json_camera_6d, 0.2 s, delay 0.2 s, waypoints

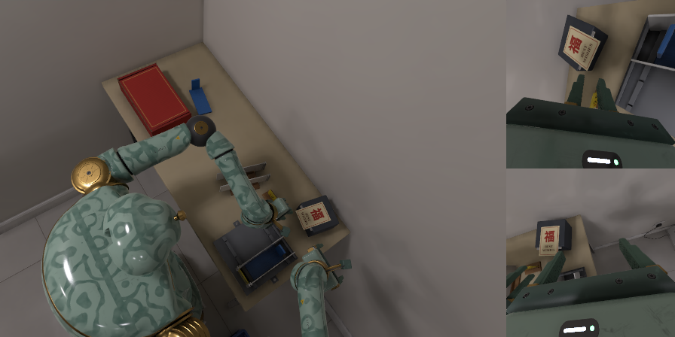R 236 291 1051, 45 4 89, 50 82 -29, 100. L 114 159 1182, 52 13 84, -70 63 33, 24. Base. Camera 1250, 14 -41 -90
{"right": {"position": [0.236, 0.291, 1.051], "rotation": [0.739, -0.577, -0.348, 0.497, 0.816, -0.295], "gripper": 0.100}, "left": {"position": [0.114, 0.159, 1.182], "rotation": [0.484, 0.768, -0.419, -0.705, 0.626, 0.334], "gripper": 0.024}, "base": [0.000, 0.000, 0.000]}

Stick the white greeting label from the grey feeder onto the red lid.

{"right": {"position": [0.254, 0.304, 1.045], "rotation": [0.730, -0.597, -0.333, 0.521, 0.801, -0.295], "gripper": 0.100}, "left": {"position": [0.124, 0.183, 1.184], "rotation": [0.373, 0.865, -0.335, -0.753, 0.494, 0.435], "gripper": 0.024}, "base": [0.000, 0.000, -0.001]}
